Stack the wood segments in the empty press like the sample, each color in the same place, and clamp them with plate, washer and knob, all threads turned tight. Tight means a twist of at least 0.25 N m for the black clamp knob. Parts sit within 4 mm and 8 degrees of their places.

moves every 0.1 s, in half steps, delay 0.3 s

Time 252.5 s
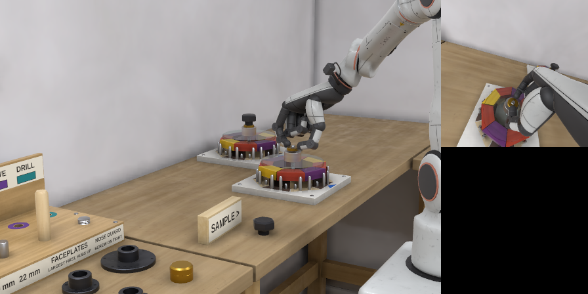C513 R546607679477595480429498570012t524542655i525587657m509564589r486561579l469560572e609507579

hold
hold
Rt500505498i501496498
R500500498t499500500i500501500
Rt500499500
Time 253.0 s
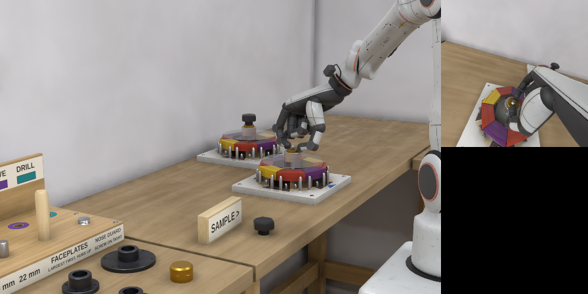C513 R546607679477595480429498570012t525542655i525587657m509564589r486561579l469560572e609507579

R500498500t500497500i500502500
Rt500496500i499503500
R500496500t500496500i499506500m500499503r500499502l500499502
R500490498t499492500i499510500m500499508
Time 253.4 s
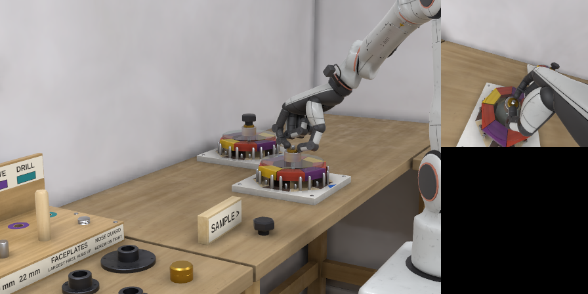C513 R546607679477595480429498570013t524542655i525588657m509564589r486561579l469560572e609507579

R500482498t496488509i497514506m500499508r500497508l501497507
R502464498t497491508m500500509r500498505l502496506
R502444498t496496504i498506505m500499508r500498509l501498507
R500452500t498500500m499499507r500499507l501499505
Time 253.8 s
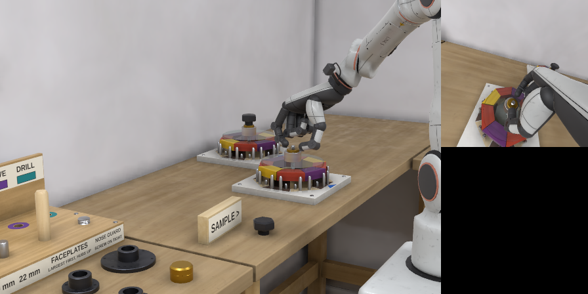C513 R546606679477595480429498570024t524535655i524596657m509563594r486560581l468559574e609507579

R500478500m499499505r500499506l500501504
Rl501500503
Rt502500500m500500501r500500502
hold
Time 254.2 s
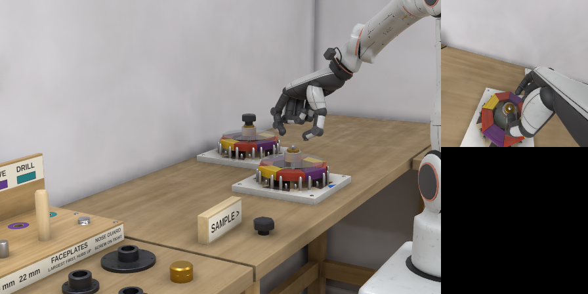C513 R546597679477595480429497570034t520528662i522605663m509562604r486557591l470555582e610506576

hold
Rt501499501i500501501
Rt501494505i499508507
Rt505480513i498522514
Rt500472514i499532512
Rt494466508i501532505
